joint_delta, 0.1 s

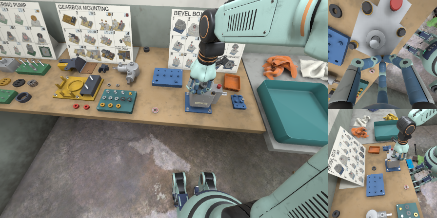R joints -10 3 105 -2 61 -164, 403 71 143, 1 0 -100, -100 9 -1, 7, tips 0 -11 146, 10 6 146, -10 6 146. Torso joints 175. Camera 48 210 560, 53 0 -85, 0 -100 0

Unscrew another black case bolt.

R503497497506504583493t500501499i499499499m501500499
